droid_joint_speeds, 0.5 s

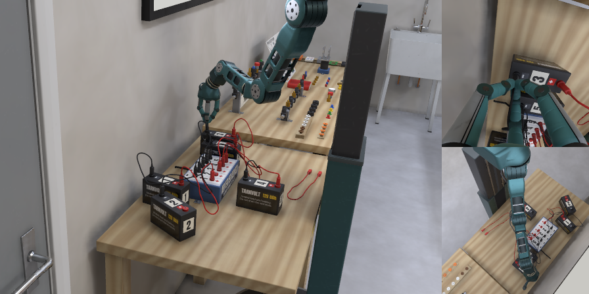R joints 41 21 78 17 -62 154, 467 -294 151, 1 0 -100, -95 30 -1, 0, tips 0 -9 153, 5 3 153, -7 4 154. Torso joints 841. Base. Camera -135 1632 888, 25 -89 -39, -95 -29 6

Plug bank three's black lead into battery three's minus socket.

[0.00, 0.00, -0.02, -0.01, 0.01, 0.00, 1.00, 0.000, 0.003, -0.001, -0.004, -0.002, -0.003, 0.003, -0.002, -0.003, 0.000, 0.000, 0.000, 0.000]
